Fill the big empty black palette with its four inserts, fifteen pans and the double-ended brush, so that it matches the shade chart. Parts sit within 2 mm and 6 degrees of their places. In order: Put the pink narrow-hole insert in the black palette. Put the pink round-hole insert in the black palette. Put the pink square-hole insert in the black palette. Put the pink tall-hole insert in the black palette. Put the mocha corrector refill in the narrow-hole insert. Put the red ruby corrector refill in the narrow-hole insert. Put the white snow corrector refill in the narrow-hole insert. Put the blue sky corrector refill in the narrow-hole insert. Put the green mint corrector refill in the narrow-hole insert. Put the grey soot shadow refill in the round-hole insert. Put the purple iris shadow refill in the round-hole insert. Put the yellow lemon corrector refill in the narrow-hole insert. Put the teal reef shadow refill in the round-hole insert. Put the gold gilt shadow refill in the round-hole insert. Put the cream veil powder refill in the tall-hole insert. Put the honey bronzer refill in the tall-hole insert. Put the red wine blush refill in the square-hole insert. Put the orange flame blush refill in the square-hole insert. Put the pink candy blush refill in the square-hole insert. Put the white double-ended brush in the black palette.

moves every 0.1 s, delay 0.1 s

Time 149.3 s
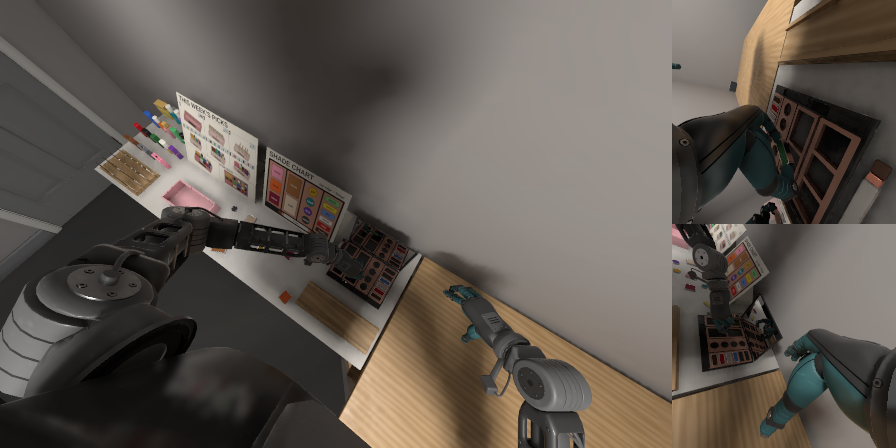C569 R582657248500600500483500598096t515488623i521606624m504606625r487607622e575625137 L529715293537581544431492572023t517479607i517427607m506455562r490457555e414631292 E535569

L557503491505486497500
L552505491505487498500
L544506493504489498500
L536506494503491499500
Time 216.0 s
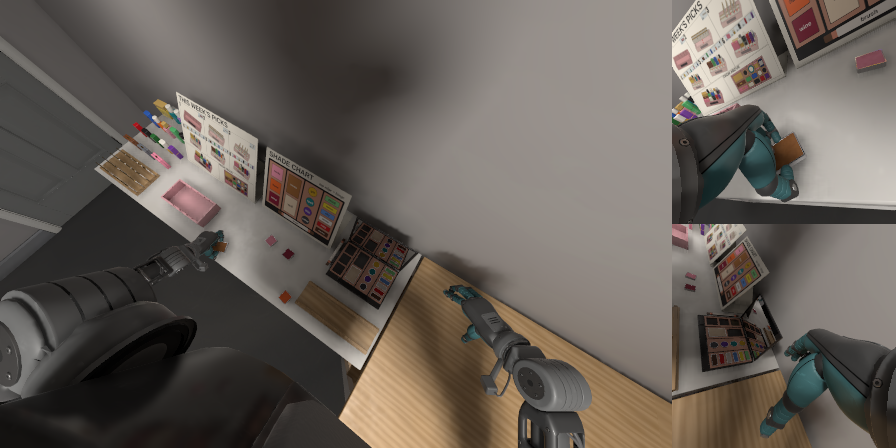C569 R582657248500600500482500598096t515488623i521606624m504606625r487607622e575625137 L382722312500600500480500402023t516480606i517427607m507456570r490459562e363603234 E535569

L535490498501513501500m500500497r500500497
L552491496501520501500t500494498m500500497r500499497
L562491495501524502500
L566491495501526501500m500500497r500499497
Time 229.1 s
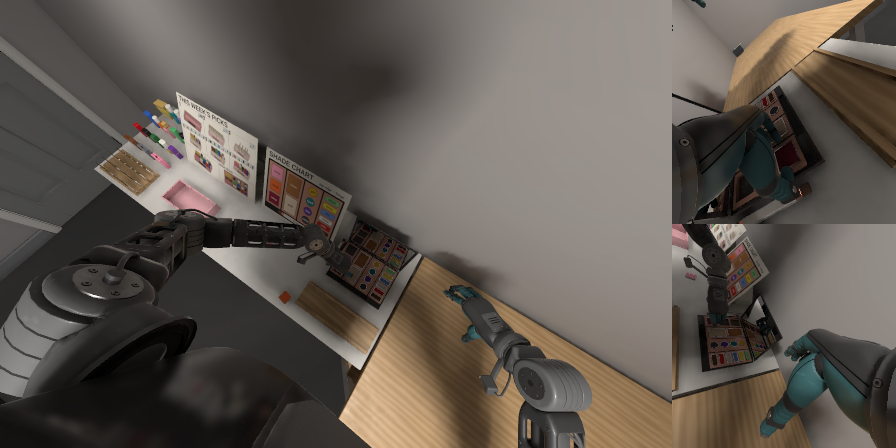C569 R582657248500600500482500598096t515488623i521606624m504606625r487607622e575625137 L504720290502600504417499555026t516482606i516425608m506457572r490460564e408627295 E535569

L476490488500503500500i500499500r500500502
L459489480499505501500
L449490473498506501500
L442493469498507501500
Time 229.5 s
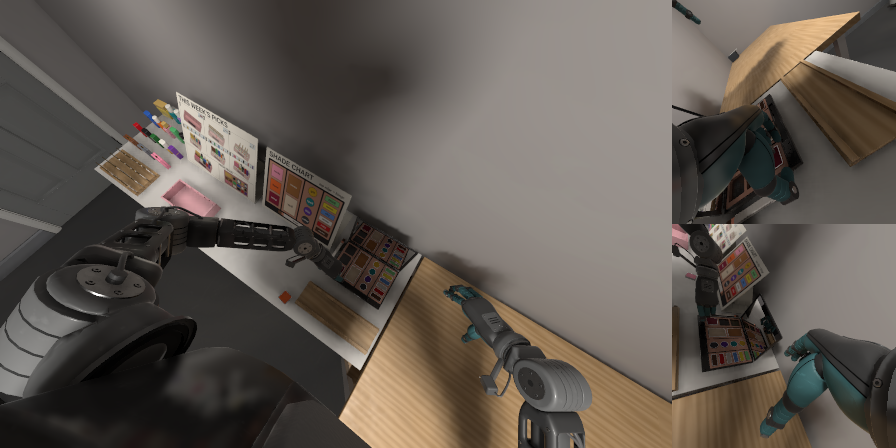C569 R582657248500600500482500598096t515488623i521606624m504606625r487607622e575625137 L487715282502600503421499561027t516482606i516424608m506457574r490460566e396620295 E535569

L441496469499507501500
L442502469499507501500
L444506470498507501500
L450512473498506501500
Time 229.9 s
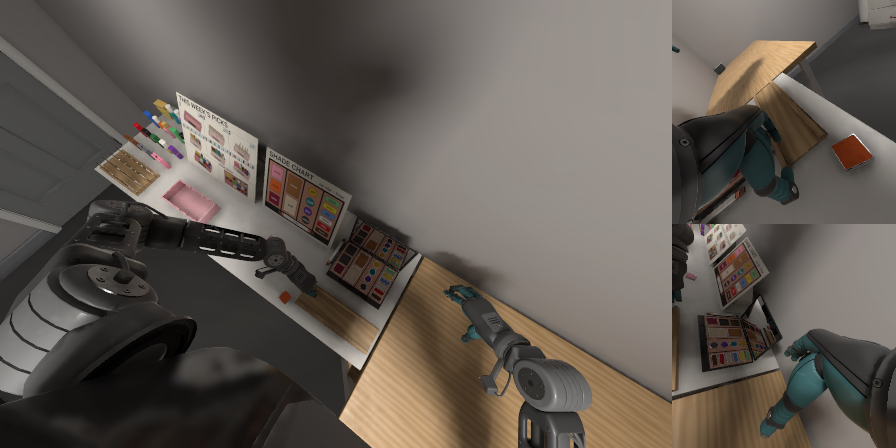C569 R582657248500600500482500598096t515488623i521606624m504606625r487607622e575625137 L464716269501600501427500568027t516482606i516424608m506457574r490460566e383610293 E535569

L459514478499505501500
L472515486499504501500
L483513491
L493508497
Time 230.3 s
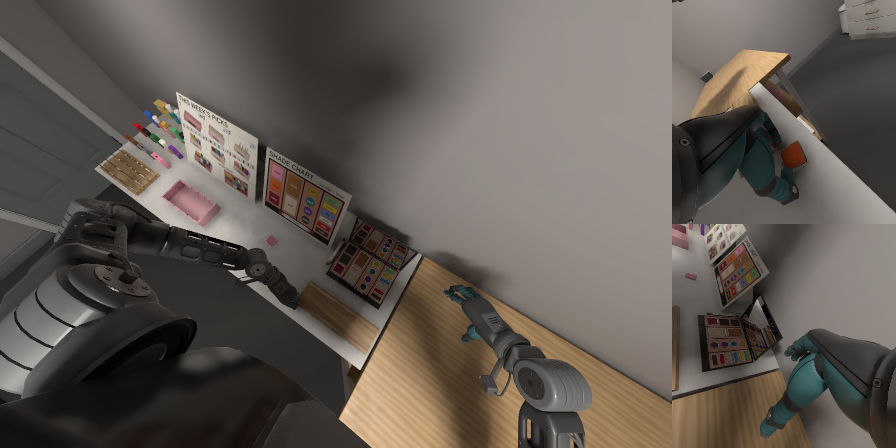C569 R582657248500600500483500598096t515488623i521606624m504606625r487607622e575625137 L454721264500600500430500572027t516482606i516424608m506457574r490460566e379608291 E535569

L498503498
hold
L500500500
hold
L500502501
L501505501500501500500
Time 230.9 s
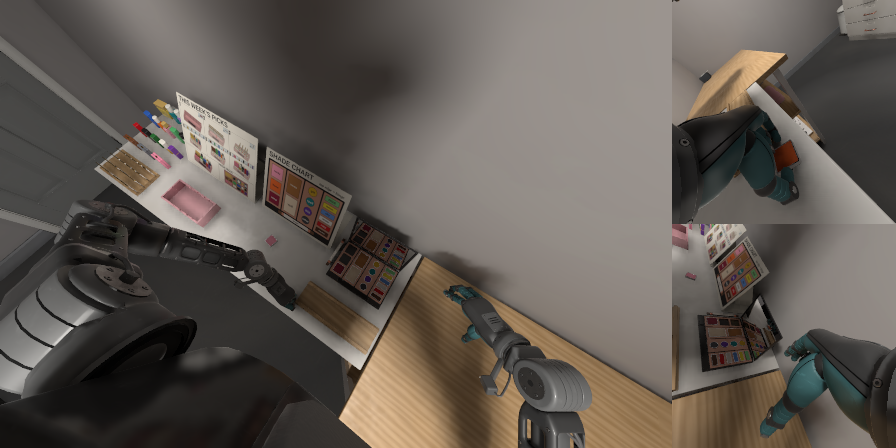C569 R582657248500600500482500598096t515488623i521606624m504606625r487607622e575625137 L454722264500600500430500572027t516482606i516424608m506457574r490460566e379608291 E535569

L502506501
L501506500
L500504500t501495500i501505500
hold
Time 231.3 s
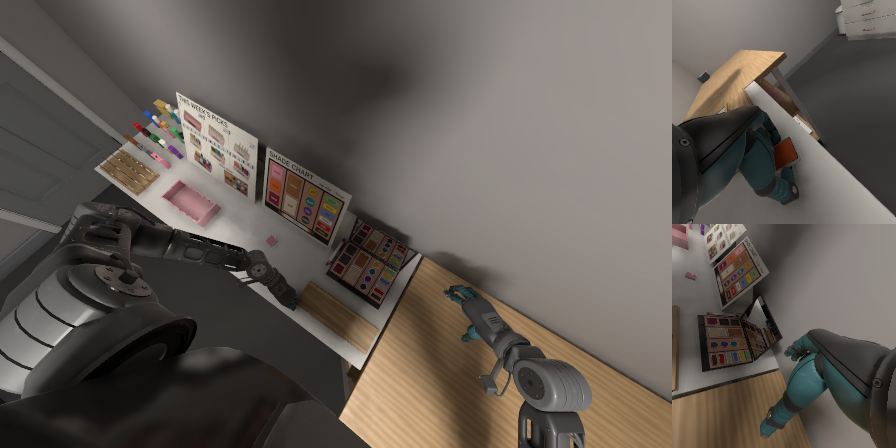C569 R582657248500600500482500598096t515488623i521606624m504606625r487607622e575625137 L454724264500600500431500572026t516482606i517425608m506457574r490460566e380610290 E535569

Li500505500
Lt500498500i500505500
Lt500501499i500502499
Lt500498499i501504499m500500498r500500498
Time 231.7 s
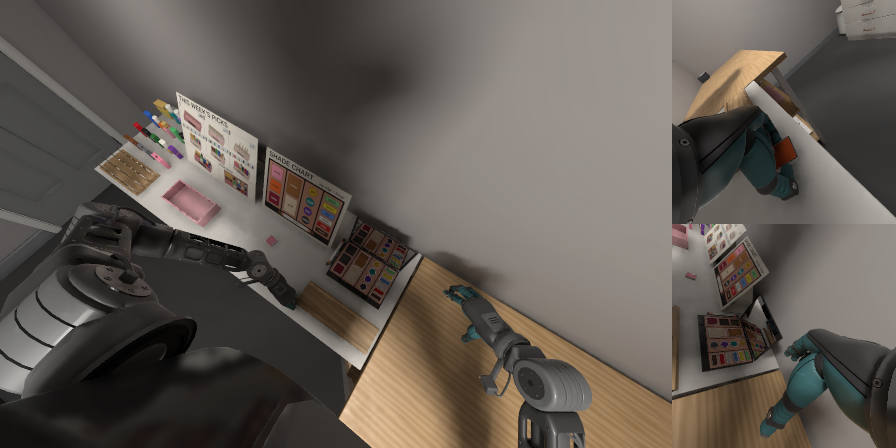C569 R582657248500600500482500598096t515488623i521606624m504606625r487607622e575625137 L454724264500600500431500572022t517480606i517429607m506457574r490460566e380610290 E535569

Lt500495499i501505498m500500497r500500497
Lt500495499m500500497
L500497500t501493498i501507498m500500497r500500497
L500491500m500500497r500500497
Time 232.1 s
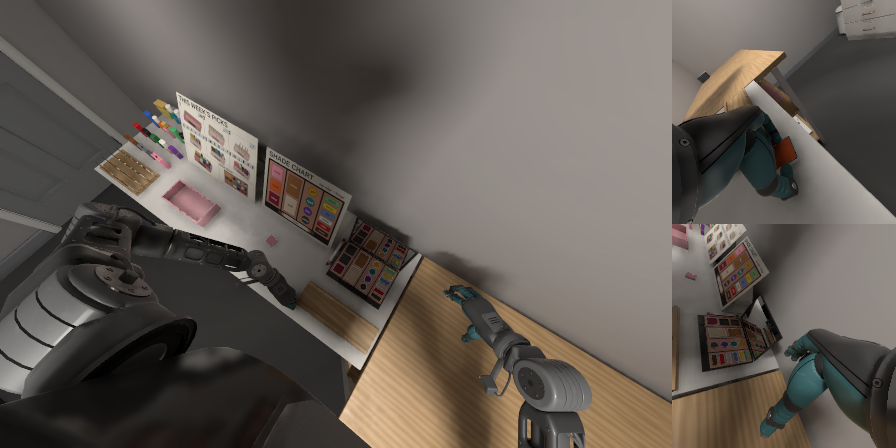C569 R582657248500600500482500598096t515488623i521606624m504606625r487607622e575625137 L454724264500600500431500572020t517478606i517430607m506457570r490460563e380610290 E535569

L506487504500499500500m500500497
L517486511501498500500t500494499m500500497r500500497
L533487521503497499500
L547487529504495500500m500500497r500499497
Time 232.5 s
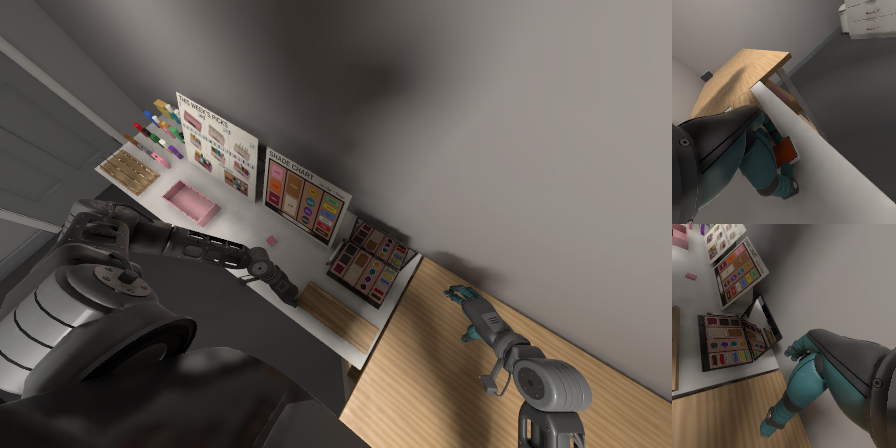C569 R582657248500600500483500598096t515488623i521606624m504606625r487607622e575625137 L463718269500600503429498570020t517478607i517430607m507457566r490460559e381609292 E535569

L555490535504494500500
L558492537504494500500
L558495537504494500500m500499498r500499498
L558497537505494500500
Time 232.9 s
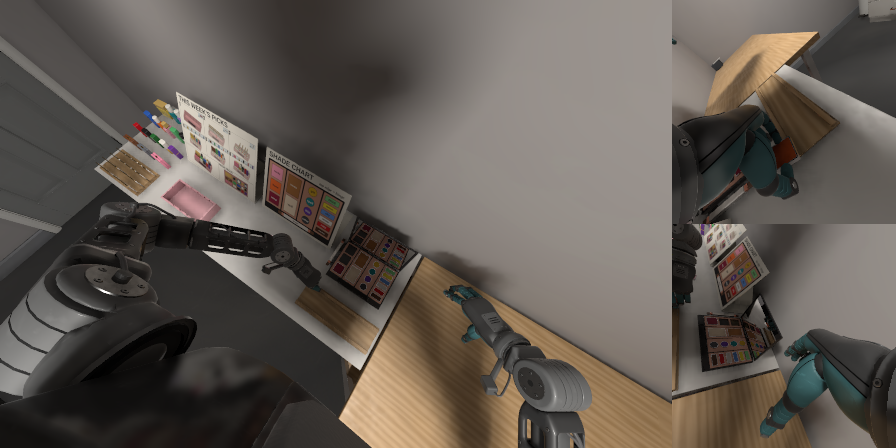C569 R582657248500600500483500598096t515488623i521606624m504606625r487607622e575625137 L482716282499600507424495564020t517478607i517430607m507456564r490458557e392617294 E535569

L556500535505494500500
L551503532504495500500
L543505527503495499500
L534506522503496499500
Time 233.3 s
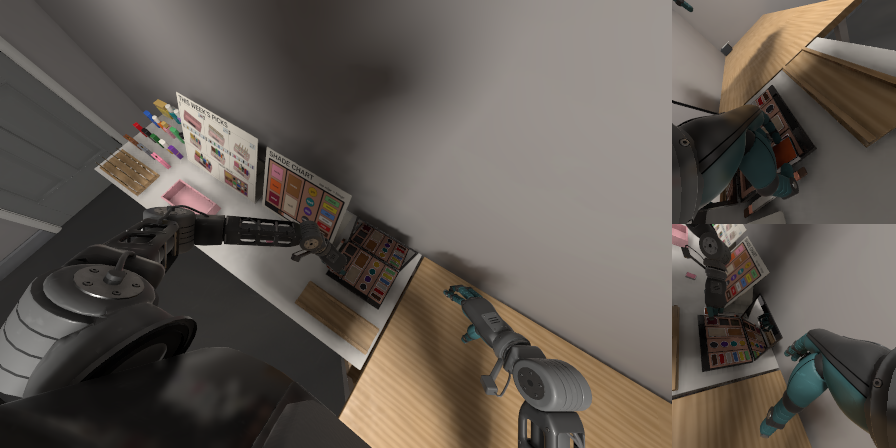C569 R582657248500600500483500598096t515488623i521606624m504606625r487607622e575625137 L505717297499599513418492557020t517478607i517430607m507456563r490458556e407625296 E535569

L524506516503497500500
L517505511
L510503506501499500500
hold
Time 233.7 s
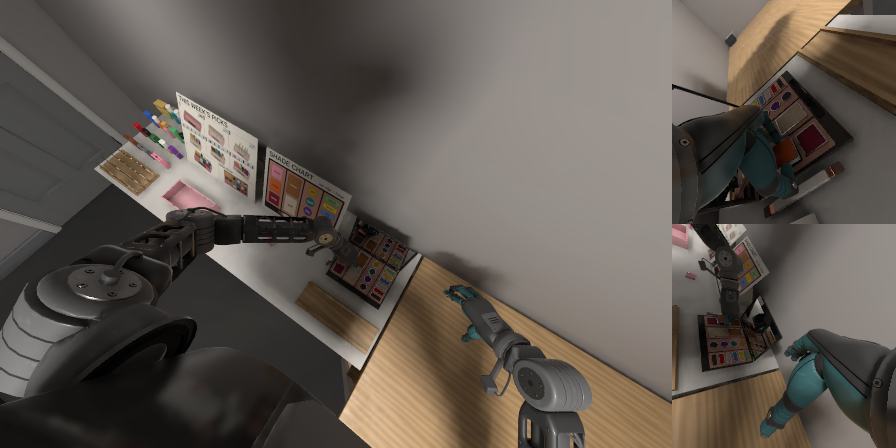C569 R582657248500600500482500598096t515488623i521606624m504606625r487607622e575625137 L511719300498599515417490556020t517478607i517430607m507456563r490458556e415628296 E535569

hold
hold
L500504500
L500507501499501501500
L500507500
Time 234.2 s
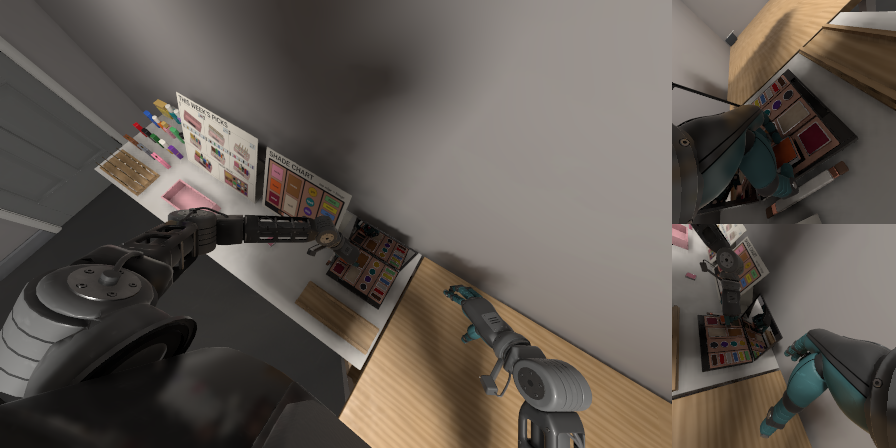C569 R582657248500600500482500598096t515488623i521606624m504606625r487607622e575625137 L511720301498599514417490556020t517478607i517430607m507456563r490458556e416629296 E535569

L500504501
L500503499
L501502498499500499500
L502501498497500495500
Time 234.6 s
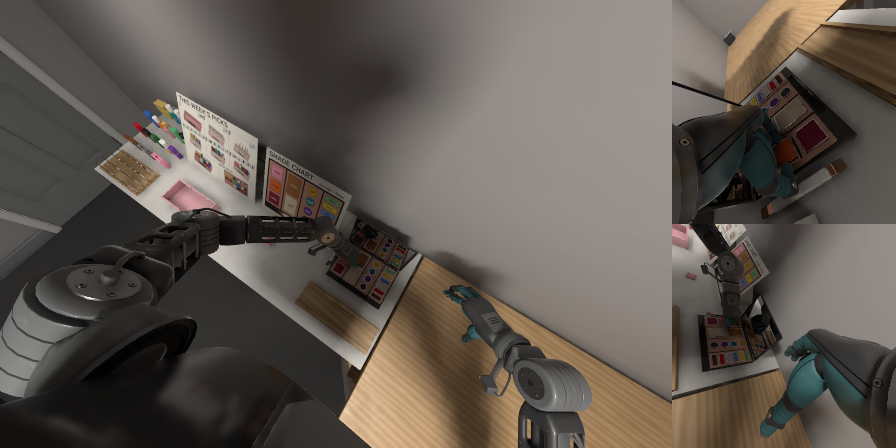C569 R582657248500600500482500598096t515488623i521606624m504606625r487607622e575625137 L511721301498599514418491556020t517478607i517430607m507456563r490458556e417629296 E535569

L500502500495500493500
L498502499496500494500
L498501499
L498502499497500501500
